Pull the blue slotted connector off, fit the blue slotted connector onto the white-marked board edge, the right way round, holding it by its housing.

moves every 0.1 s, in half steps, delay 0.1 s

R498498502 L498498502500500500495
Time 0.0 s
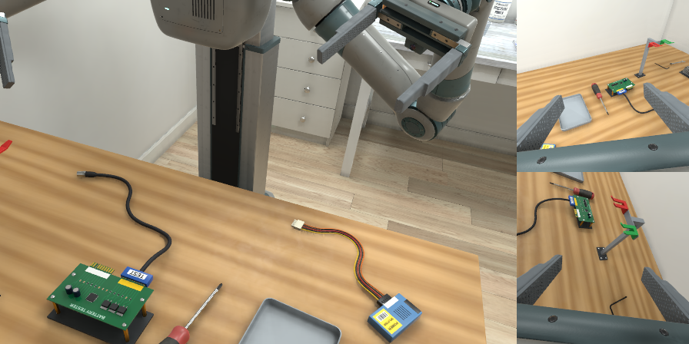C536 R386573405533562429437458434128e324582509 L536555386430540441431484571128e600603461

L490504499502498498500
L475518493505496495489
L452534486509494491500
L431548478512492486489
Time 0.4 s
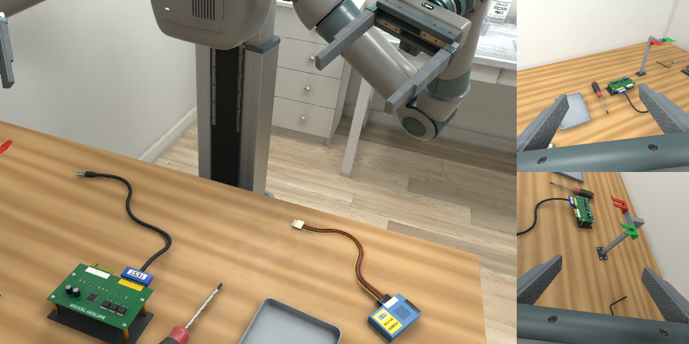C536 R386573405533562429437458434128e324582509 L534558385432543441430483569113e600603461

L414558472514488484500
L404566469518486484488
L406564471518488484500
L415556476516490484500
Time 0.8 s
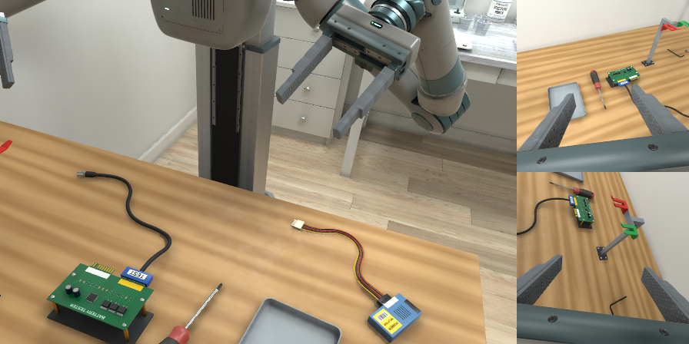C536 R386573405533562429437458434128e324582509 L518569380441555441423484562090e603596456

L425548479512490486489e519396441
L434542484511490489500
L442538487511492491500
L450534488509494491500e468474435
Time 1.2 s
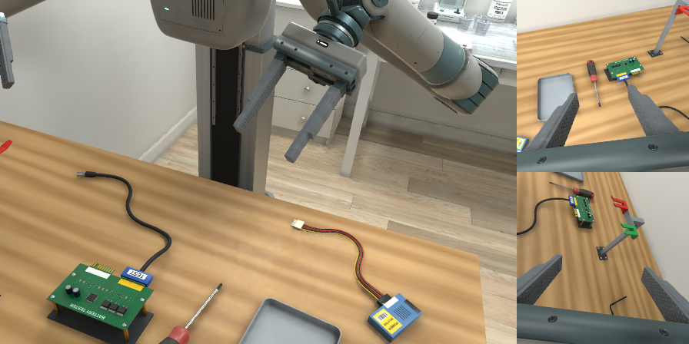C536 R386573405533562429437458434128e324581509 L504578376450565443418487556079e606578445

L452532486509494491488e437526429
L442538483511492491500e407560416
L427546478513490488500e384564407
L417554476516490486489e368560405
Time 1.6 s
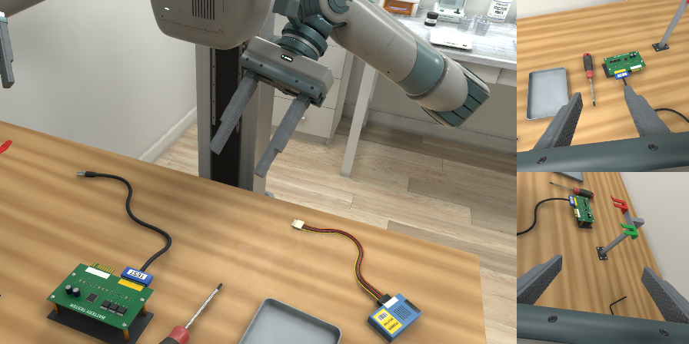C536 R386573405533562429437458434128e324581509 L495585373457572445415488551067e596579432

R498498504 L408560473518488484500
L404568471518488482495e355538419
L404574469518486480500e374506424
L412576468518486482500e396484436
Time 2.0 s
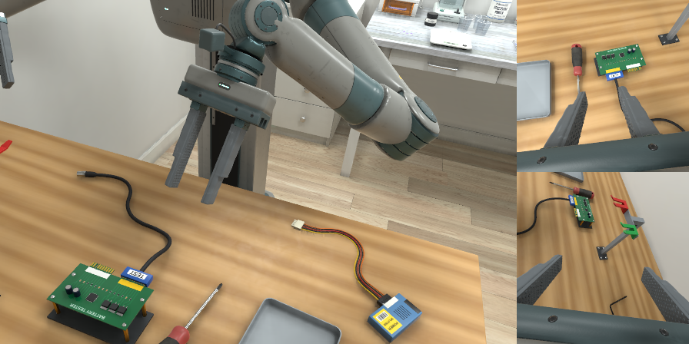C536 R386573405533562429437458434128e324581509 L477598368470582451410492543051e571588417

L428574468516488484500e410488452
L444570470514490486500e427490464
L465558478511492489500e453490475
L482542484507494493500e472490485
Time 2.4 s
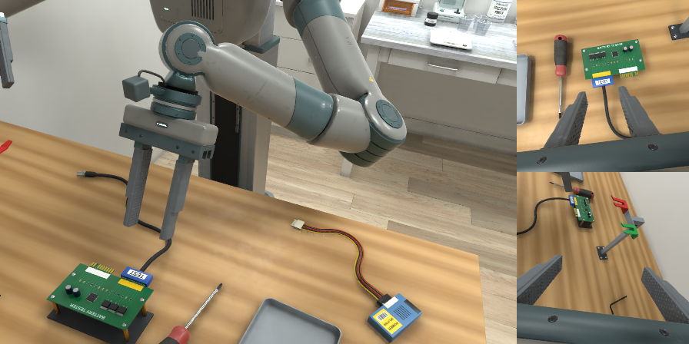C536 R386573405533562429437458434128e324581510 L464611362483589458407499536051e553586407

L495522493e487500495
L500508498e494504501
hold
hold
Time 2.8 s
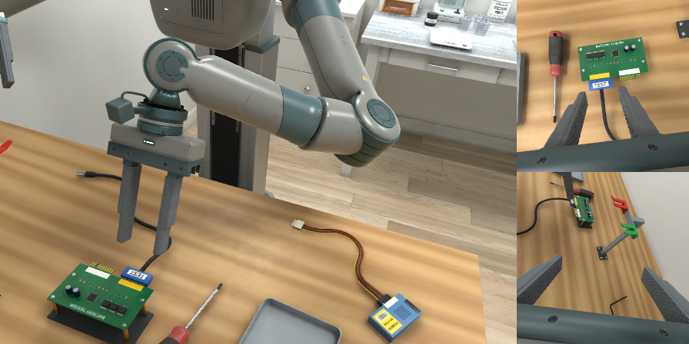C536 R386573405533562429437458434128e324582509 L463616360486591460406500534051e549585406

hold
hold
hold
L502496502
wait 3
L502510498
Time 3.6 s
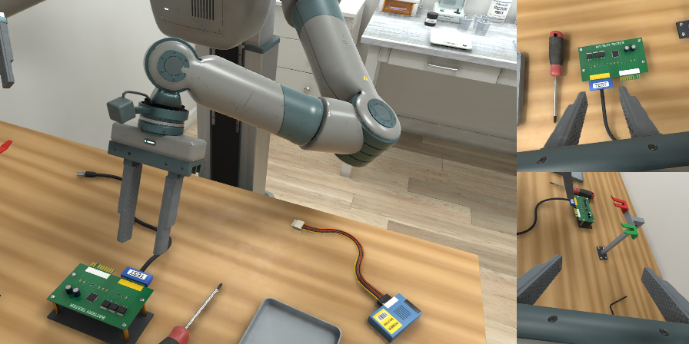C536 R386573405533562429437458434128e324581510 L463616360485590460406500534051e549585406

L501524492
L500538486500498500500
L498542482
L498538484
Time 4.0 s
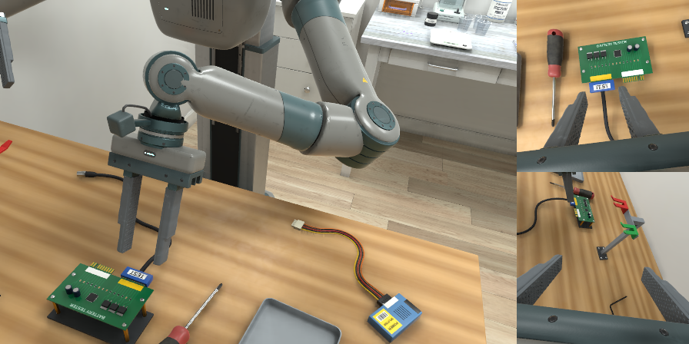C536 R386573405533562429437458434128e324581510 L463621358486591460406500534051e550587407

L496532486
L497522492
L498516496
L500506498
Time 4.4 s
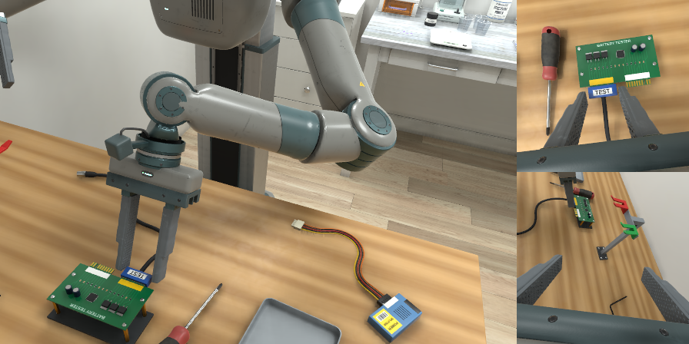C536 R386573405533562429437458434128e324581510 L462626356486591460406500533051e549589408

hold
hold
L500498502500500500460
L500498502500500500460
L500498502500500500460
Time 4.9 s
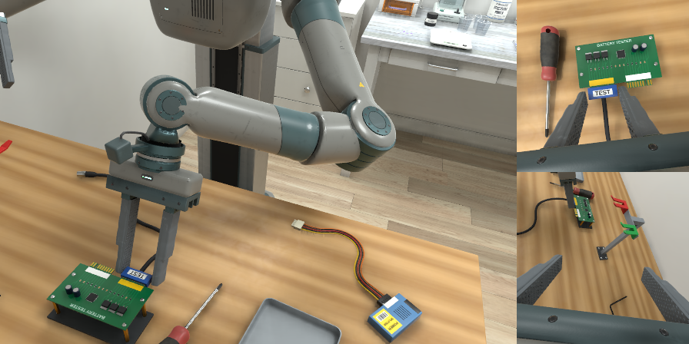C536 R386573405533562429437458434128e324581510 L462627355486590460406500533049e549590408

L500498502500500500490
L500498502500500500490
L500498502500500500490
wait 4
L502498504
L503498508
L506498513
L506498519
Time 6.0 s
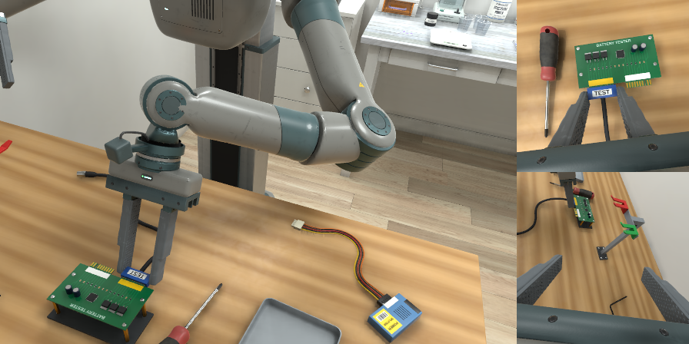C536 R386573405533562429437458434128e324581510 L462627356485590460406500534044e549590408

L507498523
L509498525
L507498521
R500498502
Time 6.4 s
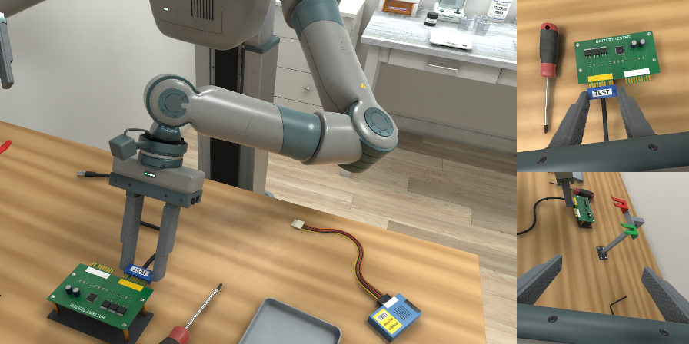C536 R386573405533562429437458434128e324581509 L463627358485590460406500534044e551590409

L500500502
hold
R500498502
L500496502
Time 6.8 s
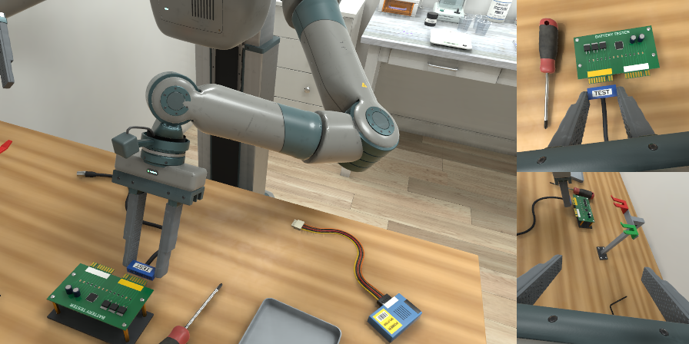C536 R386573405533562429437458434128e324581509 L463627359486591460406500534044e551590409

L491496505
L477498509
L459498515
L448498518
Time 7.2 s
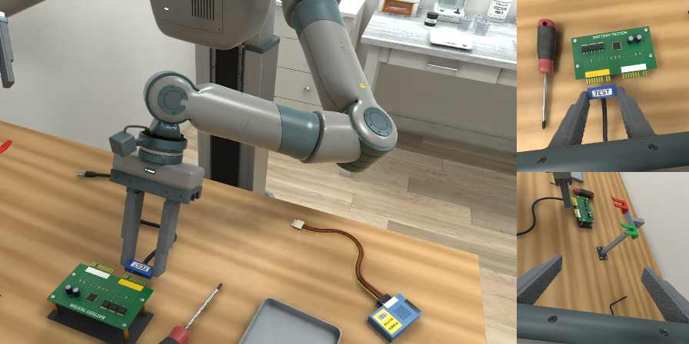C536 R386573405533562429437458434128e324581510 L461627360486591460406500534044e549591408

L446496519
R500498502 L450498516
L463498510
L478498505
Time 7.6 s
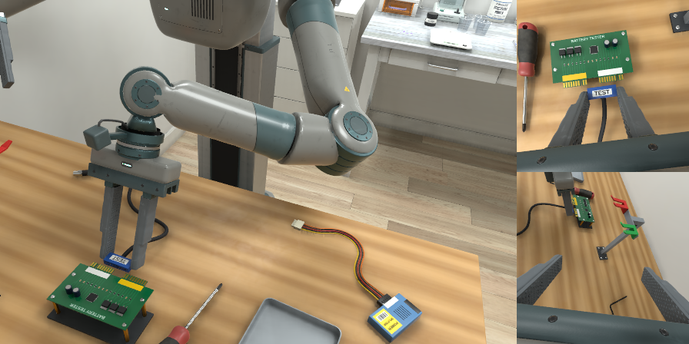C536 R386573405533562429437458434128e324581509 L452627363486591460406500534044e541592407

L490498501
hold
hold
hold
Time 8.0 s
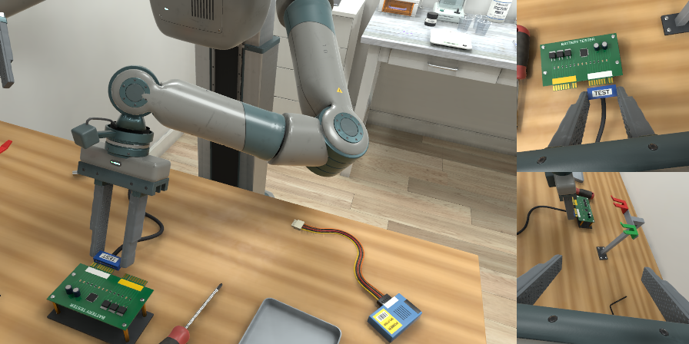C536 R386573405533562429437458434128e324581509 L449627363486591460406500534044e538592407

L500496500
L500496498500498500500
L500496496
L497498492
L497498490
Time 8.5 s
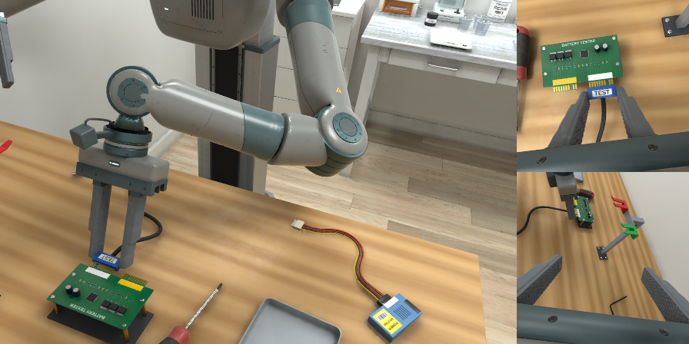C536 R386573405533562429437458434128e324581510 L449627362486591460406500533044e537592406

L497498488
L496498486
L494498483
L494498481
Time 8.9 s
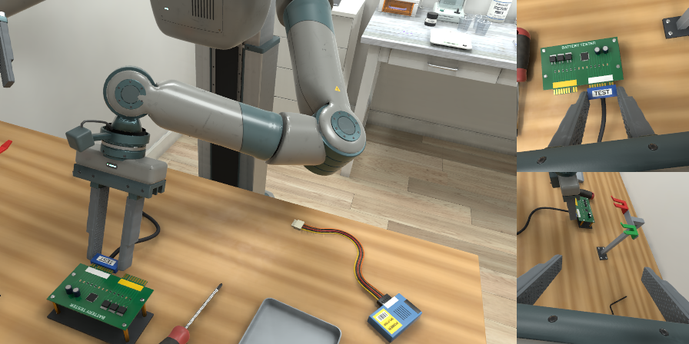C536 R386573405533562429437458434128e324581509 L448627361487591461406500533044e536592406

L494498481
hold
hold
L499498492
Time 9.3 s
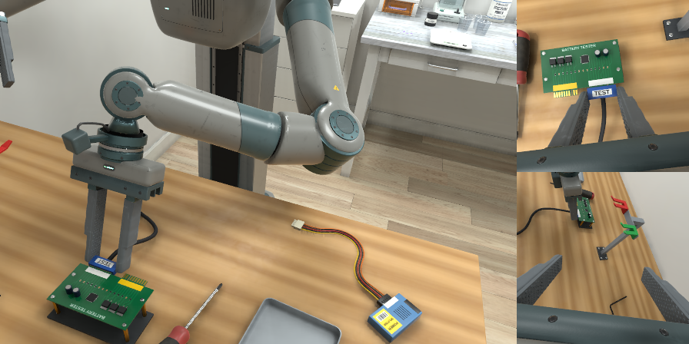C536 R386573405533562429437458434128e324582509 L448627360487591462406500533044e535591406

L500498498
L500498502
L500498504
L500498504
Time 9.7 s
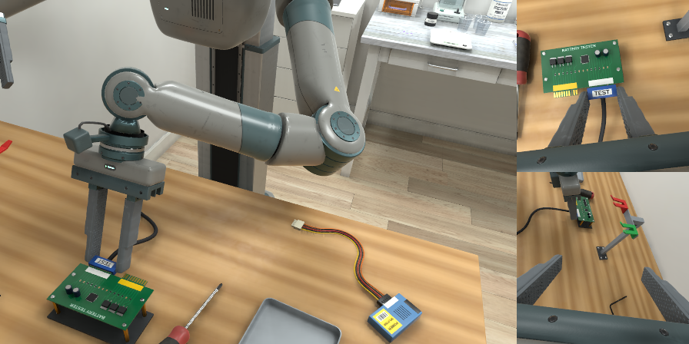C536 R386573405533562429437458434128e324582509 L448627360486591461406500533044e536592406

hold
hold
hold
L500496504500500500510
L500496504500500500506
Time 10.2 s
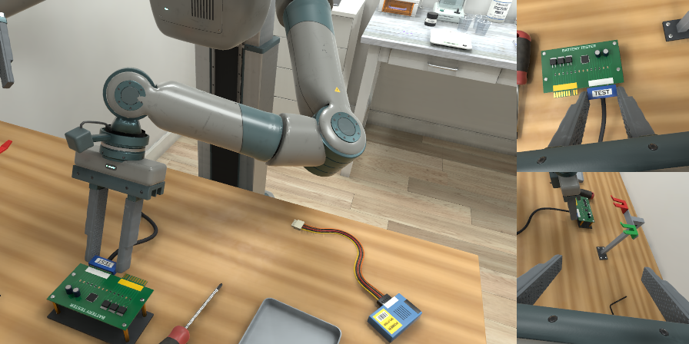C536 R386573405533562429437458434128e324581509 L448627360486591460406500533044e536592406

L502494504
L503486508
L506472513
L507448523e508462483
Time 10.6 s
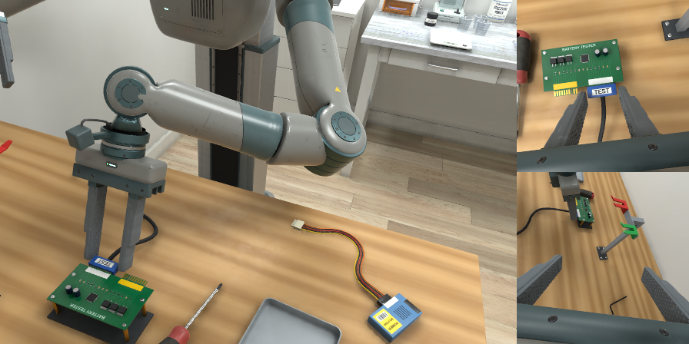C536 R386573405533562429437458434128e324581510 L448626361486591460406500533050e537592406

L510428533500500500540e513442474
L513408541e518416468
L516400546502500500540e520400465
L515408541502500500519e519400470
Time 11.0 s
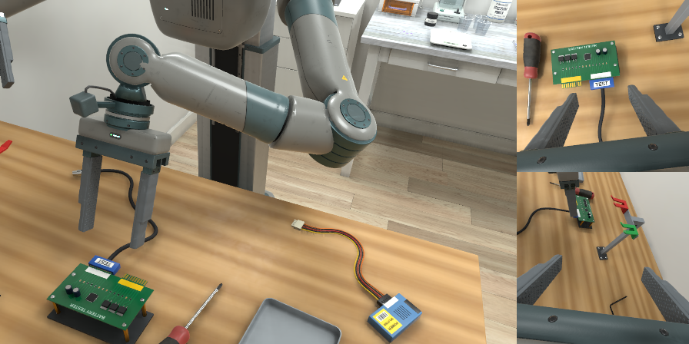C536 R386573405533562429437458434128e324582509 L450615366486590459406500533091e539583402

L512430533e514418478
L506458519e505448487
hold
hold
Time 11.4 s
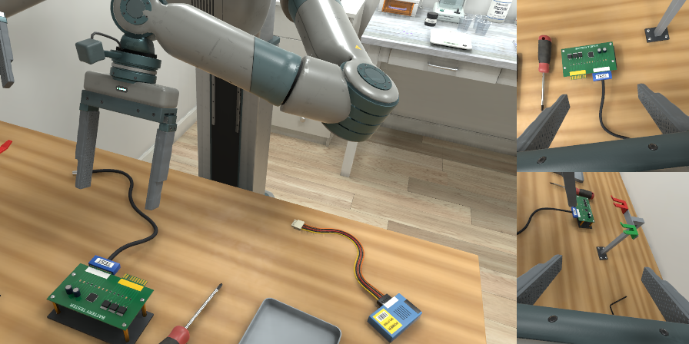C536 R386573405533562429437458434128e324581509 L452601372486590460406500533110e542567398

L500498502500500500500
hold
L500498504
hold
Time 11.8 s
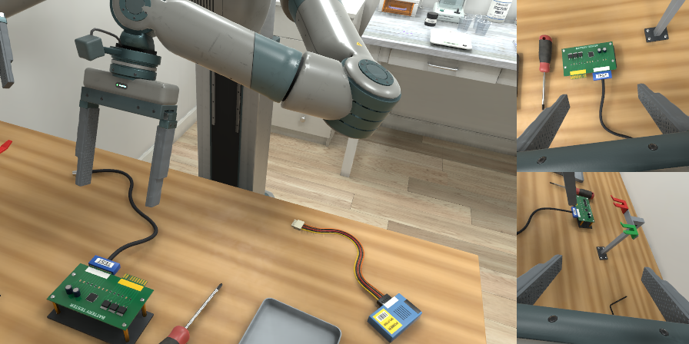C536 R386573405533562429437458434128e324582509 L452601372486591460406500533110e542566397

hold
hold
hold
hold
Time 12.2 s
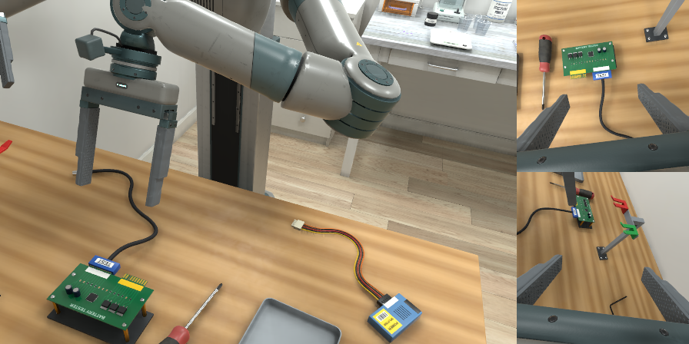C536 R386573405533562429437458434128e324581509 L452601372486591460406500533110e542566397

hold
hold
hold
hold
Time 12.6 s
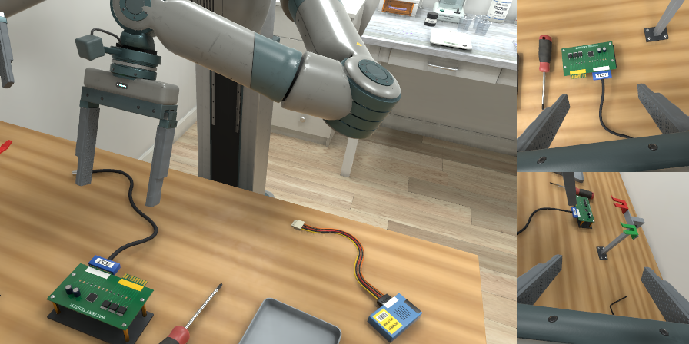C536 R386573405533562429437458434128e324581509 L452601372486591460406500533110e542566397

done
